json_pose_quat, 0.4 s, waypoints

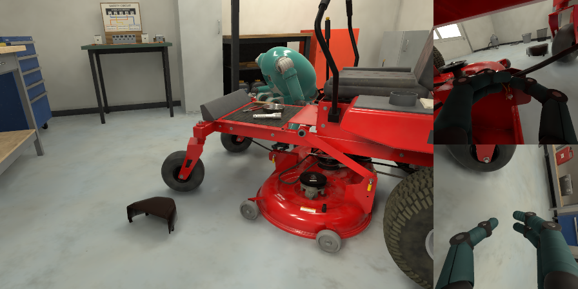R 402 -125 290, 75 35 -57, 64 -15 75, 25, tips 0 -22 145, 12 20 146, -12 20 146. L 399 679 210, 71 70 0, 68 -69 -25, 4, tips 0 15 131, 12 0 127, -12 -12 131. Base. Camera 1206 2274 947, -22 -90 -37, -97 24 -3
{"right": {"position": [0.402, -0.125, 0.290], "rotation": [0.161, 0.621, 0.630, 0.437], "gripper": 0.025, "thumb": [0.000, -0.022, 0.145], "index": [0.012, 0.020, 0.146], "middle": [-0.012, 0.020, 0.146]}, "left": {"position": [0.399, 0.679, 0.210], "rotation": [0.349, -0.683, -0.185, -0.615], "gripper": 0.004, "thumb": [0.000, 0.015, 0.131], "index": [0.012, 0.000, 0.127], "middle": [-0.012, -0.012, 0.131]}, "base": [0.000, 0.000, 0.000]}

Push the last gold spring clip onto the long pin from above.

{"left": {"position": [0.399, 0.678, 0.213], "rotation": [0.348, -0.686, -0.186, -0.611], "gripper": 0.000, "thumb": [0.000, 0.006, 0.125], "middle": [-0.012, 0.000, 0.124]}}
